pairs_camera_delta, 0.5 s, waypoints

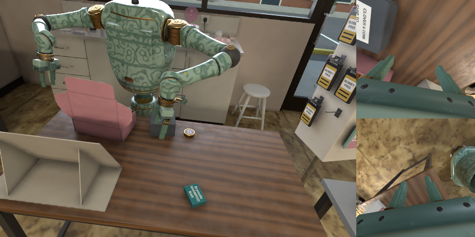R -651 -175 1097, -17 90 41, 39 -32 86, 40. L -79 41 924, -25 83 51, 28 56 -78, 95. Base. Camera 686, 8 -82 -57

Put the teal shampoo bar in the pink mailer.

R: position x=+0 y=+0 z=+0 | L: position x=+75 y=+96 z=-78 rotation rx=+0.2 ry=-10.6 rz=-2.9 grip=+12 | base forward=+0 left=+0 turn_left=+0.0
